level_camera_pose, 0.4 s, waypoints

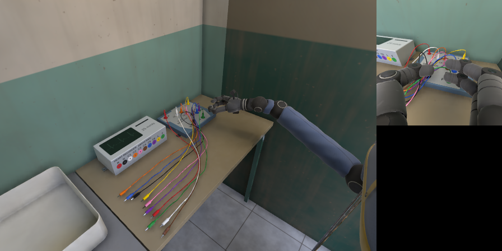R 112 618 1002, -85 28 45, 47 3 88, 19, tips 0 -21 159, 15 20 160, -15 20 160. Base. Camera 778, -1 60 80, 100 2 0
R528654501415528545547503588019t500500500i500500500m500500500 B500500500

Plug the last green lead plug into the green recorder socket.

R505647486406523526523485596019
